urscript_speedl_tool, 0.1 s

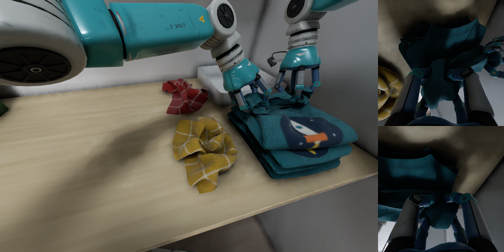R 304 199 345, 11 91 -39, 88 -27 -38, 17, tips 0 -16 121, 17 0 121, 0 15 121, -15 0 121. L 175 203 303, 58 79 -21, 53 -17 83, 14, tips 0 16 120, 12 0 118, 0 -12 118, -14 0 118. Base. Head 5 42. Camera 1093, 0 67 74, 100 0 0

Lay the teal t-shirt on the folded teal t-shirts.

speedl(in_tool([0.004, -0.002, -0.015, 0.02, 0.03, 0.00]), a=5) # right
rq_move(215) # right
set_thumb([0.000, 0.000, 0.000]) # right
set_index([0.011, 0.000, 0.001]) # right
set_middle([0.000, 0.010, 0.000]) # right
set_ring([0.000, 0.000, 0.000]) # right
speedl(in_tool([0.000, 0.009, -0.014, -0.03, 0.02, 0.02]), a=5) # left
rq_move(219) # left
set_thumb([0.000, 0.017, 0.009]) # left
set_index([0.026, 0.000, 0.009]) # left
set_middle([0.000, -0.030, 0.013]) # left
set_ring([-0.029, 0.000, 0.009]) # left
set_base([0.000, 0.000, 0.00])
set_head([0.00, 0.00])
